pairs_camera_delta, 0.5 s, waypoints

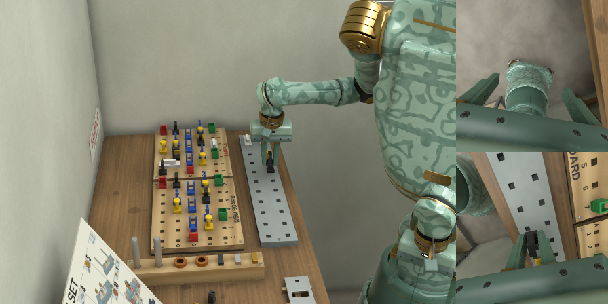R 119 23 1652, 0 85 52, -100 0 0, 21. L 402 284 1216, 0 85 52, -85 -27 45, 110. Base. Camera 1774, 0 -85 -52

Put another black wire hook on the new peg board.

R: position x=-110 y=+33 z=-74 rotation rx=+0.1 ry=+30.8 rz=+18.5 grip=-21 | L: position x=-1 y=+1 z=+0 | base forward=+0 left=+0 turn_left=+0.0
